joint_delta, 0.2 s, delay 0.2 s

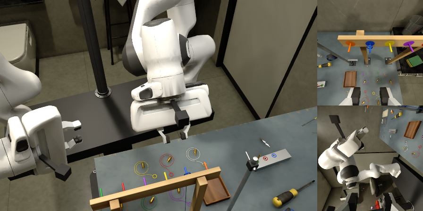R joints 17 -19 -12 134 74 91 -26, 449 -130 413, -23 96 -17, 4 -17 -98, 40. L joints -6 -26 33 132 -2 34 26, 535 101 402, 62 -6 -78, -8 -100 0, 32. Camera 894 -75 970, -62 23 -75, 34 94 0

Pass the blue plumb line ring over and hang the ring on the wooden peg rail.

R500500500500500499500500 L513478493511510515497500
